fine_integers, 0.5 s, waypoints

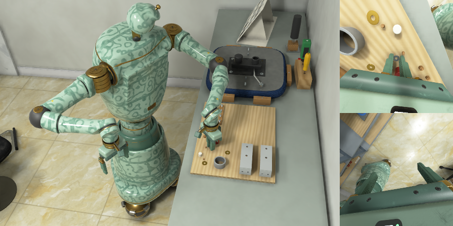R 358 -408 109, -1 0 -100, 0 -100 0, 110. L 556 -5 25, 1 -1 -100, -95 30 -1, 17. Base. Camera 1353 -1008 1367, -55 52 -66, 72 69 -6
35842,-40773,10944,-31410,-46,144,11000,55640,-454,2465,-18511,25361,-138,1709,0,0,0

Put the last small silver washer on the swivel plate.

35850,-40755,10958,-31413,-45,146,11000,53416,8331,8505,-18525,25357,-162,1585,5,-16,-2
